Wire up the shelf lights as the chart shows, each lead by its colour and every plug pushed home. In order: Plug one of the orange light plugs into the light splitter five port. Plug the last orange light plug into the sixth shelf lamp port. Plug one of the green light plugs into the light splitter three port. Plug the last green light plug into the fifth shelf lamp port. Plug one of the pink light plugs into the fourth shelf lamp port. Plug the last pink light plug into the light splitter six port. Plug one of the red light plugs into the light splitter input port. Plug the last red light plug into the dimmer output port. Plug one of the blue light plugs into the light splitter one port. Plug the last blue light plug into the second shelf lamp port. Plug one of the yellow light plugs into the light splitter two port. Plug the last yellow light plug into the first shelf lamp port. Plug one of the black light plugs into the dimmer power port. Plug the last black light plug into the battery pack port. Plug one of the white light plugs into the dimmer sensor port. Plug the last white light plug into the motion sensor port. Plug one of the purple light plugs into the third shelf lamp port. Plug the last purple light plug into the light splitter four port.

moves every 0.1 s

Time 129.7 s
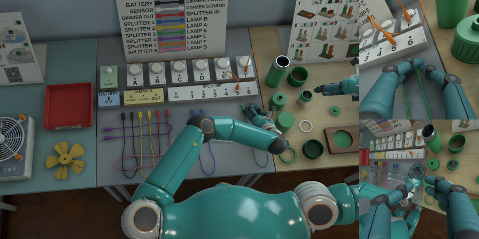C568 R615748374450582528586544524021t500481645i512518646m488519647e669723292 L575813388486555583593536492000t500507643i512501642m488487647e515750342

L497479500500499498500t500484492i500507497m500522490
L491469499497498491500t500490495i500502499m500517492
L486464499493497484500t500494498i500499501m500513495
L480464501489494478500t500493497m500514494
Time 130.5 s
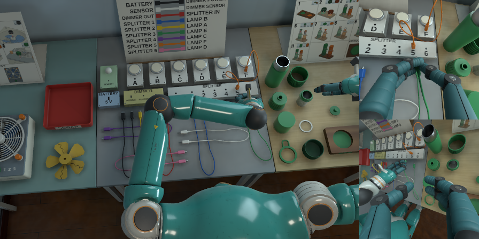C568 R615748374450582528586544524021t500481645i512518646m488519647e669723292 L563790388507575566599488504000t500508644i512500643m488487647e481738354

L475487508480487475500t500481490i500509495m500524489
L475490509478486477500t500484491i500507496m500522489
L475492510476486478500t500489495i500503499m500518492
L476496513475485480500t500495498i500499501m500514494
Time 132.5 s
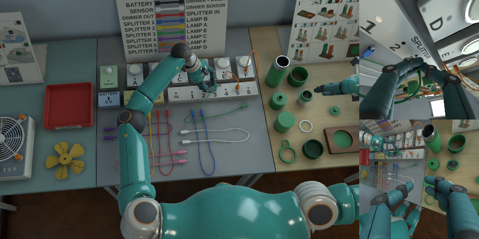C568 R615748374450582528586544524021t500481645i512518646m488519647e669723292 L533801408555583492543481588000t500509644i512500644m488488647e460759351

L500506501
L500506500
L500505499
L500506500t500490496i500502499m500516494
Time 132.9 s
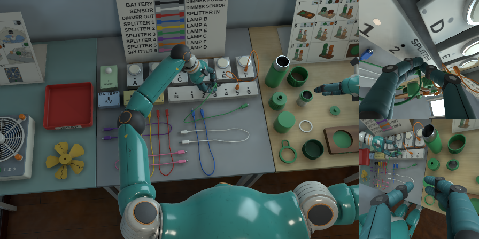C568 R615747374450582528586544524021t500481645i512518646m488519647e669723292 L533803409555583492542480588000t500509644i512500644m488488647e460760350

L500508500t500488494i500504497m500518492
L500509499t500486493i500506496m500519491
L500511499t500483492i500507496m500521490
L500513500500500501500t500482490i500508496m500523489
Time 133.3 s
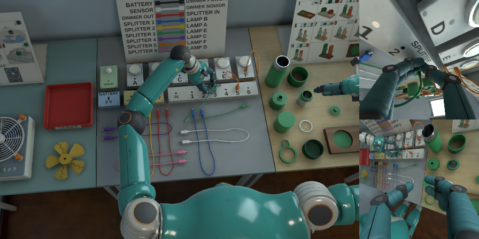C568 R615747374450582528586544524021t500481645i512518646m488519647e669723292 L533804409556583492542480588000t500508644i512502642m488488646e460760350

L500515500t500481490i500509496
L500513499
Lt500479489m500521491
L500504500
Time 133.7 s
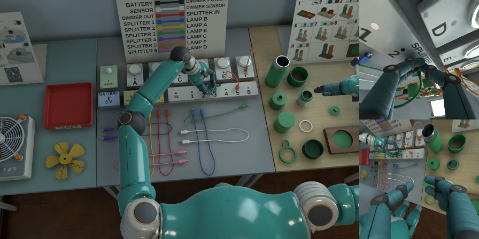C568 R615748374450582528586544524021t500481645i512518646m488519647e669723292 L533805408556583492542479588000t500508644i512503642m488488646e460761350

L500498500
L500498500
L500498500t500479488i500508495m500523489
Lt500484492i500505498m500520492
Lt500488494i500501499m500516493
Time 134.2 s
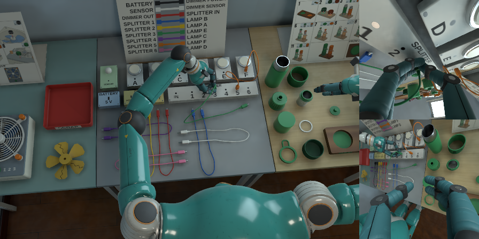C568 R615748374450582528586544524021t500481645i512518646m488519647e669723292 L533804409555583492543480588000t500507644i512502643m488487648e460760350

Lt500490495i500502499m500513495
L500500500t500496498i500501499m500505498
R499501500 Lt500501500i500501500m500499500
R494504502500503497500 Lt500502500i500499500m500498500
R488509504500506493500 L499498500t500503500i500497500m500497500
R480515506499510489500 L496490500t500504500i500496500m500496500
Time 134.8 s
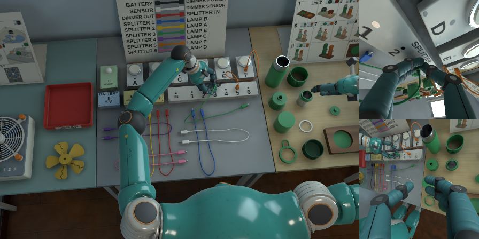C568 R612750375456584530589540520021t500481645i512518646m488519647e669722293 L533804409555583492543480588000t500510645i512501643m488484648e460760350

R473519508499514486500 L491481500t500508500i500485502m500494499
R467523509500517484500 L483471498t500507501i500485503m500497499
R464525510501518483500 L475463495t500506501i500487503m500500499
R464526510502518482500 L466460489503502500500i500492502
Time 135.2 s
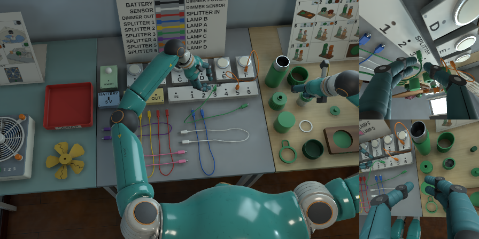C568 R599759379485592536598517498021t500481645i512518646m488519647e663713308 L526792407555583492542480588017t500518645i512486646m488480647e453755350

R464527510503518482500 L460462484506505500500
R464527510504518483500 L456467480508507500500
R465528510504519484500e437480563 L455471478510509500500
R465529510505519483500e427485560 L455475476512510500500
